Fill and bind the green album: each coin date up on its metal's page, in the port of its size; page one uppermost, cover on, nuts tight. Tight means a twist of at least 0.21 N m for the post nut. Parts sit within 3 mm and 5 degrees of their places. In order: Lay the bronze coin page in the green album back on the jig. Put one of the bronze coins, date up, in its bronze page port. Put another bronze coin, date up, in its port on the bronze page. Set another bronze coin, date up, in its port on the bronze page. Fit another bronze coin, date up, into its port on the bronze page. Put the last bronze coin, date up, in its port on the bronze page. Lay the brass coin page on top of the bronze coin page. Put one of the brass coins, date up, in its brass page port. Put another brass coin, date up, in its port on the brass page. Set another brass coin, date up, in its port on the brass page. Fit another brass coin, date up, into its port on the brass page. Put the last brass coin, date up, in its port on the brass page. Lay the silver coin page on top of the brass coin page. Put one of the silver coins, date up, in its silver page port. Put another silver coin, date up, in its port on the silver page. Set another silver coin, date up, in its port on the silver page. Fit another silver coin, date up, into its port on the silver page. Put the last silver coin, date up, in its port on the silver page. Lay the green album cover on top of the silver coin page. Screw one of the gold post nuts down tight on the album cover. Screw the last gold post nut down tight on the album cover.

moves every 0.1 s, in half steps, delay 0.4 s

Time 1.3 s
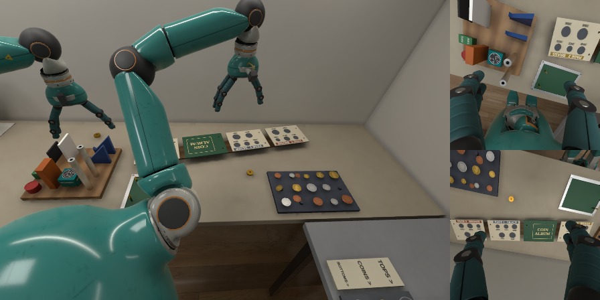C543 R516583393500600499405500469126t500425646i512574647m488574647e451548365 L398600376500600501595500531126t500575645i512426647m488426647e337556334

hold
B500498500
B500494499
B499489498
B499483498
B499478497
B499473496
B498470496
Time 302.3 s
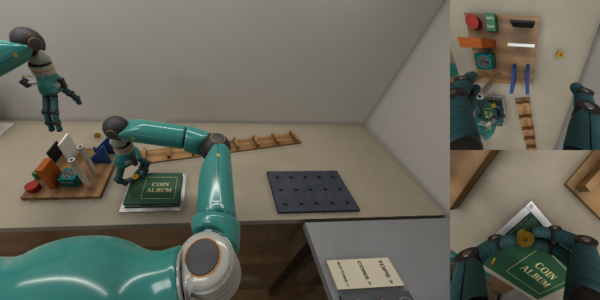C543 R425655372500600499552501586022t500479629i512518630m488518630e499605364 L368608404500600500495500600126t500583640i512418642m488418642e341569336

R500500500500604500500t500501500e500492500
R500500500500604500500t500502499i500499499
R500500500500604500500m500498499
R500500500502604499500t500504499i500496499m500496499
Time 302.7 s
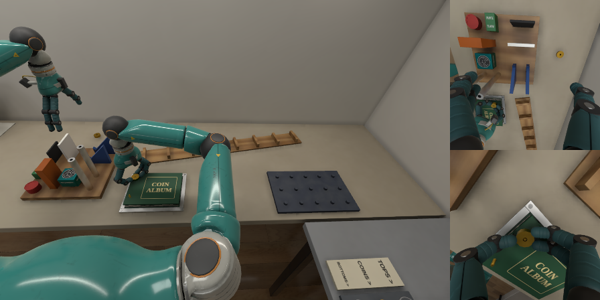C543 R425655372500600499568501573020t500480628i512517629m488517630e499605364 L368608404500600500495500600126t500583640i512418642m488418642e341569336

R500500500502604499500
R500500500500604500500
R500502500500604500500
R500502500500604500500
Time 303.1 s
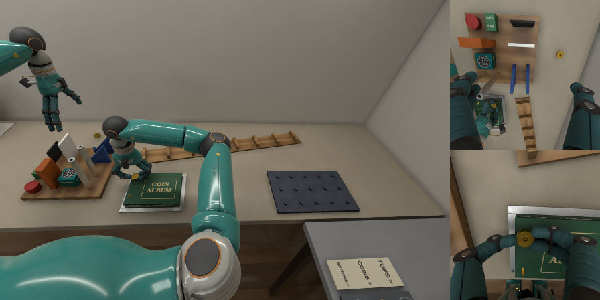C543 R425655372500600499600500506020t500480628i512517629m488517630e499604364 L368608404500600500495500600126t500583640i512418642m488418642e341569336

R500502500500602500500t500504499
R498502501501602502500i500495498m500496498
R498502501502604499500t500505498m500495498
R498502501502604499500i500494498
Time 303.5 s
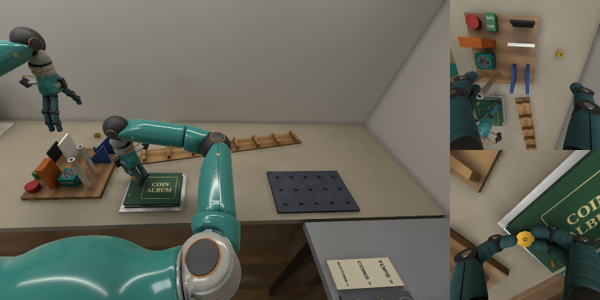C543 R425655372500600499576499435019t500480629i512517630m488517630e499604364 L368608404500600500495500600126t500583640i512418642m488418642e341569336

R498502501500604500500
R498502501500604500500t500505498
R498502501500604500500
R498502501502604499500
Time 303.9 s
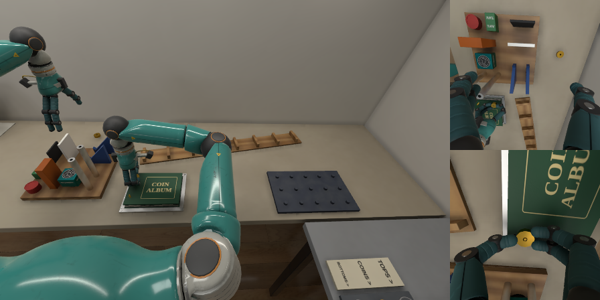C543 R426655372500600499511499401019t500480629i512517630m488517630e499604364 L368608404500600500495500600126t500583640i512418642m488418642e341569336

R498502501502604499500
R498502501502598499500t500504498i500496498m500496498
R500502503500564500500t500501499i500499499m500499499
R500502503500526500500t500499500i500501500m500501500
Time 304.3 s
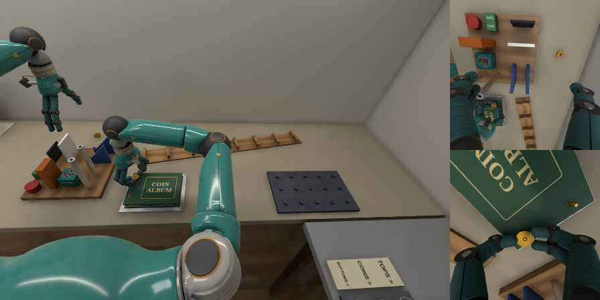C543 R425655371500600499439499421019t500480629i512517630m488517630e499604364 L368608404500600500495500600126t500583640i512418642m488418642e341569336

Rt500498500i500502500m500503500
Rt500497500i500504500m500504500
R500500500500500500500t500496500i500505500m500505500
R500500500
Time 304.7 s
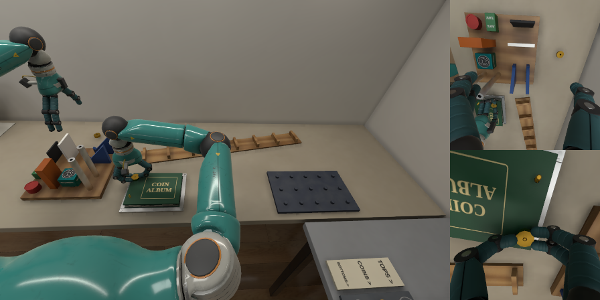C543 R425655371501600499404500474019t500480629i512516630m488516630e499604364 L368608404500600500495500600126t500583640i512418642m488418642e341569336

Ri500503500m500503500
R500500500500492500500
R500500500500458500500
R500500500500420500500
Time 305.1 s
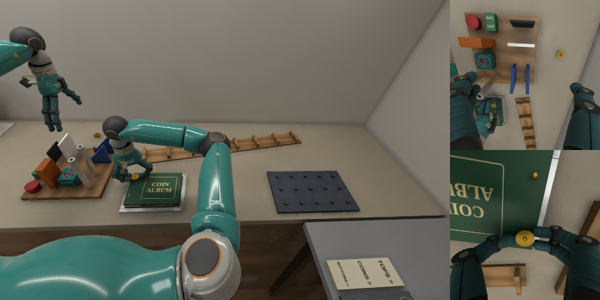C543 R425655372501600499403500476026t500477629i512520630m488520630e499604364 L368608404500600500495500600126t500583640i512418642m488418642e341569336

R500500500500400500500
R500500500500398500500
R500500500498398501500
R500500500498396501500
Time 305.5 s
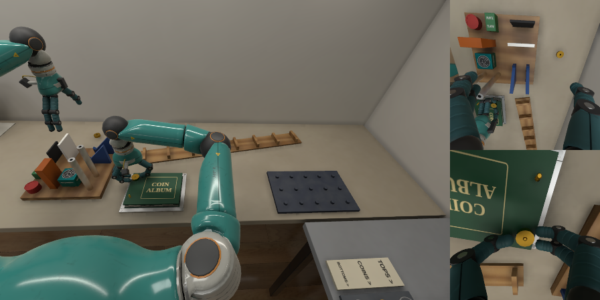C543 R425655372501600499407500464031t500475629i512523630m488523630e499604364 L368608404500600500495500600126t500583640i512418642m488418642e341569336

R500500500500396500500
R500500500500396500500
R500500500500396500500
R500500500500398500500
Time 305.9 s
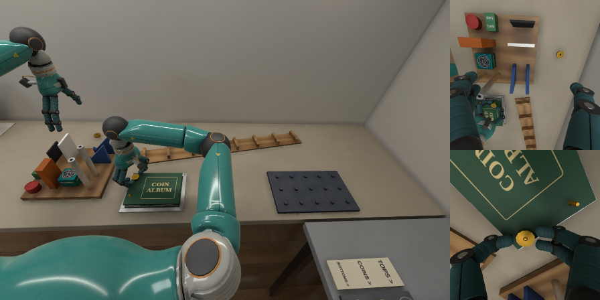C543 R425655372500600499455499411031t500475629i512523630m488523630e499604364 L368608404500600500495500600126t500583640i512418642m488418642e341569336

R500500500500398500500
R500500500500396500500
R500500500500396500500
R500500500500396500500
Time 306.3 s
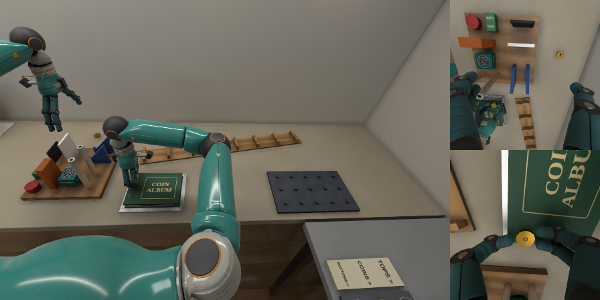C543 R425655372500600499529499404031t500475629i512523630m488523630e499605364 L368608404500600500495500600126t500583640i512418642m488418642e341569336

R500500500500396500500
R500500500500396500500
R500500500499398498500
R500500500499398498500
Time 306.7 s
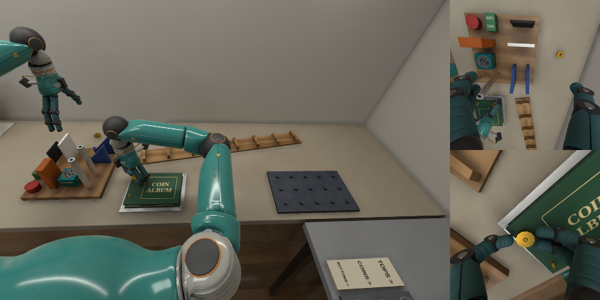C543 R425655372500600499587499451031t500475629i512523630m488523630e499605364 L368608404500600500495500600126t500583640i512418642m488418642e341569336

R500500500498398501500
R500500500498396501500t500501500
R500500500500396500500t500504500i500499500m500498500
R500500500500396500500t500502500
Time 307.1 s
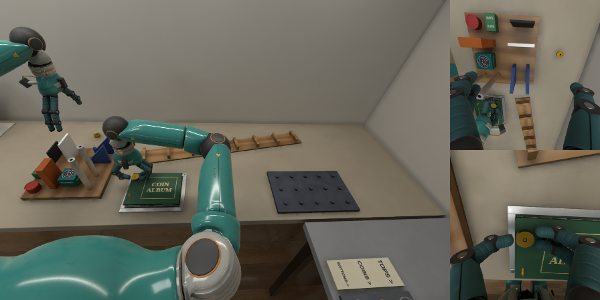C543 R425655372501600499597500524031t500475629i512523630m488523630e498605364 L368608404500600500495500600126t500583640i512418642m488418642e341569336

R500500500500396500500t500503500i500498500
R500500500500404500500t500502501i500497501m500497501
R500500500500438500500t500501501i500496501m500495501
R500500500500474500500t500499500i500495500m500495500
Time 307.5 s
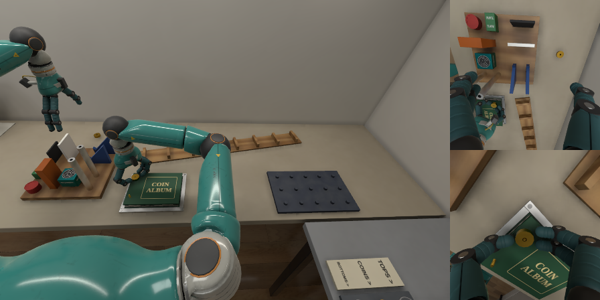C543 R425655372500600499554501584030t500476629i512523630m488523630e498605364 L368608404500600500495500600126t500583640i512418642m488418642e341569336

Ri500495500m500494500
Ri500495500m500494500
Rt500499500i500495500m500497500
Rt500505499i500498499m500497498
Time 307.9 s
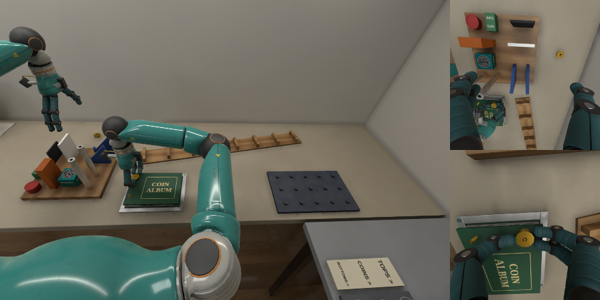C543 R425655372500600499493501600025t500478630i512520631m488520631e498605364 L368608404500600500495500600126t500583640i512418642m488418642e341569336

R500500497500502500500t500511495i500494496m500493495
Rt500516492i500490494m500489493
R500500500i500488493m500488492
R500500500500508500500t500515492i500486493m500486492
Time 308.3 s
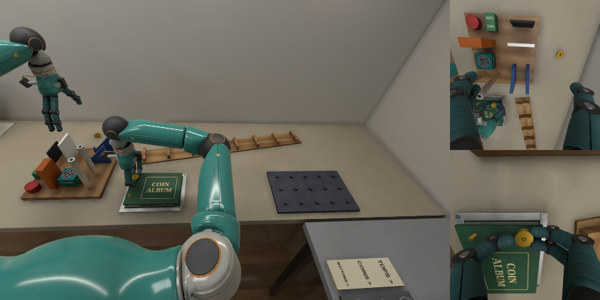C543 R425655372500600499490501599021t500476630i512515631m488515632e498605364 L368608404500600500495500600126t500583640i512418642m488418642e341569336

R500500500500540500500
R500500500500574500500e500492500
R500500500500592500500
R500500500500594500500
